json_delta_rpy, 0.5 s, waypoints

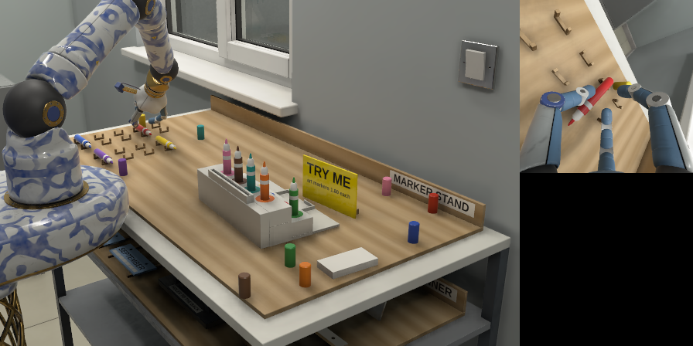R 492 491 61, 2 71 -71, 87 33 36, 38, tips 0 -27 147, 23 14 146, -23 14 146. Base. Camera -270 -1221 612, 53 77 -37, 82 -57 -2

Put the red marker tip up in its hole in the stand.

{"arm": {"position": {"x": 0.2, "y": -2.0, "z": -22.9}, "rotation": {"roll": 0.0, "pitch": 0.0, "yaw": 1.0}, "grip": 0.20, "thumb": {"thumb_x": 0.0, "thumb_y": 7.3, "thumb_z": 0.0}, "index": {"index_x": -5.2, "index_y": -2.6, "index_z": 0.0}, "middle": {"middle_x": 3.9, "middle_y": -2.6, "middle_z": 0.0}}, "base": {"forward": -0.1, "left": -0.1, "turn_left": 0.0}}
